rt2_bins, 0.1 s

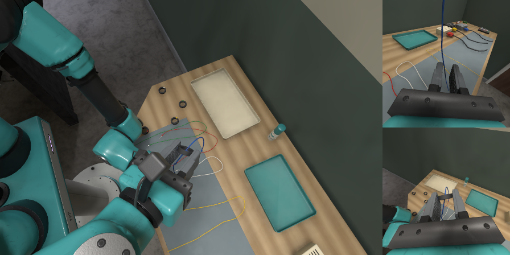R 554 -249 334, 81 45 -37, 53 -84 14, 28. L 502 -247 96, 53 -83 -17, -84 -54 0, 18. Camera 528 -335 686, 16 34 -93, 89 -45 -1

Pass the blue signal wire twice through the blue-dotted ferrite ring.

0 128 128 128 128 128 128 255 128 128 128 128 128 128 206
